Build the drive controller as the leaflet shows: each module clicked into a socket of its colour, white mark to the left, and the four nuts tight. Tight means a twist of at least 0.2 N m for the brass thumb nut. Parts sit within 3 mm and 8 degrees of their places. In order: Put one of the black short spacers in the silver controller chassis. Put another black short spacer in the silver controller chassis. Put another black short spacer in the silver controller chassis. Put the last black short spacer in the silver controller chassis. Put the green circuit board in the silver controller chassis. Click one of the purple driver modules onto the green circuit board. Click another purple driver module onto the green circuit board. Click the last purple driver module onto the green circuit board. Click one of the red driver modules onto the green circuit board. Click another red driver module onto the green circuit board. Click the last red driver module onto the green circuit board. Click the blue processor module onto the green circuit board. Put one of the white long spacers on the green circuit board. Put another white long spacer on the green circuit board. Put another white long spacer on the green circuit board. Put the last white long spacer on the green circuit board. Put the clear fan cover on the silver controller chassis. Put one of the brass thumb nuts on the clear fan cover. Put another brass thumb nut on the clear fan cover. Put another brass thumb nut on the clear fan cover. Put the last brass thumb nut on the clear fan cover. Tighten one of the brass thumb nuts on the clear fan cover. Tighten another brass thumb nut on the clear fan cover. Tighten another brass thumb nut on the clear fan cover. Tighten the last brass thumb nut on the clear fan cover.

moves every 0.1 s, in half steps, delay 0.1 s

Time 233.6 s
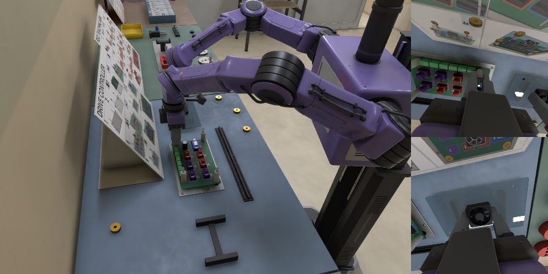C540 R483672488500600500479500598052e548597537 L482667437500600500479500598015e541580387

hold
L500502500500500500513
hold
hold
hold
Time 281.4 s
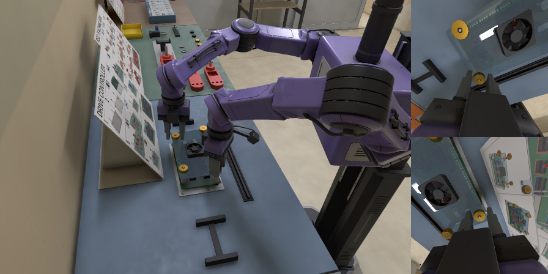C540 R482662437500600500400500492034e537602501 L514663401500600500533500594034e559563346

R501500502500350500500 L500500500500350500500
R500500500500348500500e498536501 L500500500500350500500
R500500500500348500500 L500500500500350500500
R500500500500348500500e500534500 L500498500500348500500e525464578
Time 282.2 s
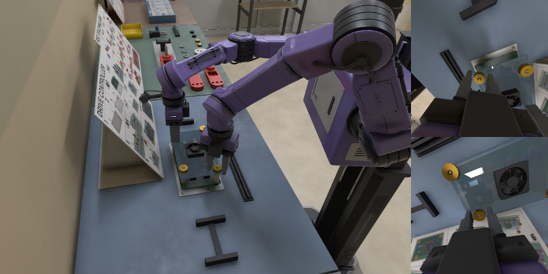C540 R482662437500600500517500401034e536612501 L514662401500600500403500525034e566550369

R501500502
Re501508502
hold
L500500500
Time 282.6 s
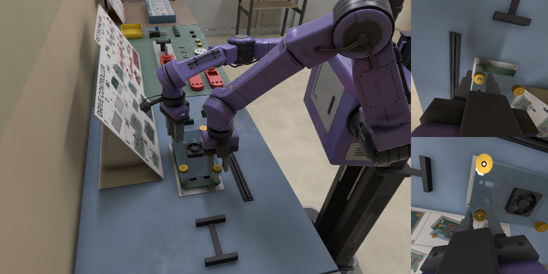C540 R482663437500600500559500419034e536615501 L514662401500600500402500479034e568548377

hold
hold
hold
R500500500502546499466 L500500500500546500466e491504469
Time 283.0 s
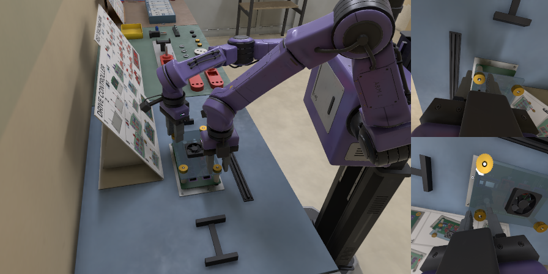C540 R482663437500600500559500419034e536615501 L514662401500600500402500479034e568548377

R500500500502592499500 L500500500500592500500
R498500501502632499500e501476502 L500498500500632500500
R498498501500646500500 L500498500500646500500
R498498501500652500500e501474502 L500498500502652499500e476532411
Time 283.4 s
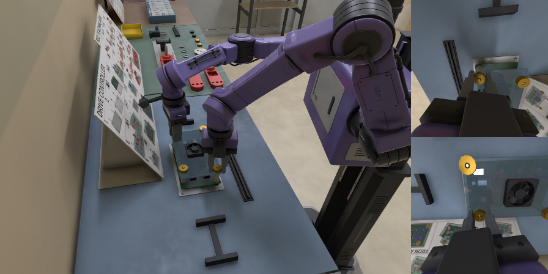C540 R482663437500600500527500404025e536613501 L514663401500600499401500515025e567549371

R498498501500652500500 L500498500502652499500
R498498501500654500500e500468500 L500498500502652499500e473544410
R498498501502654499500 L500498500502650499500
R498498501502654499500e501468498 L500498500502650499500e476554419
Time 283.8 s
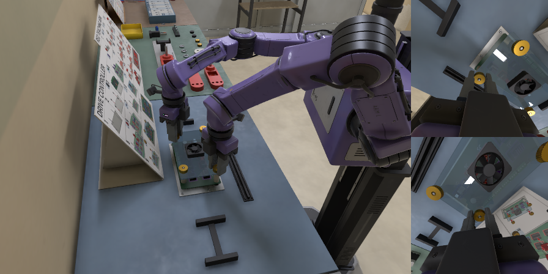C540 R482663437500600499448500415025e536609501 L514663401500600500444500583025e563554358

R498498501502654499500 L500498500500652500500
R500498500502654499500e503468495 L500498500500652500500e479558431
R500498500502654499500 L500498500500652500500
R500498500500652500500e504464493 L500498500502650499500
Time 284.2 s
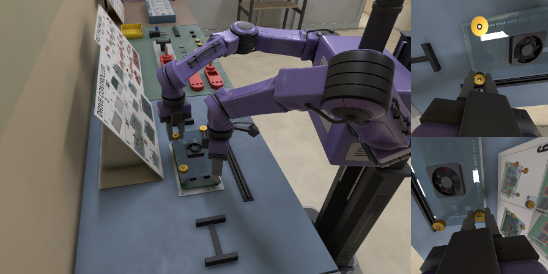C540 R482663437500600500402500481025e536603501 L514663401500600499523501597025e559562347

R500498500500652500500 L500498500502652499500
R500498500500652500500e505468490 L500498500502652499500e486558454
R500498500500652500500 L500498500500652500500
R500498500500652500500e507468488 L500498500500650500500e489556464
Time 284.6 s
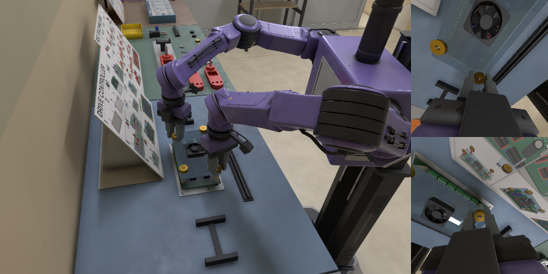C540 R482663437500600500420500559025e537598500 L514663401500600500587500549025e557571339

R500498500500652500500 L500498500500652500500
R500498500500654500500e508468483 L500498500500652500500
R500498500500654500500 L500498500502652499500
R500498500500652500500 L500498500502652499500e493548477
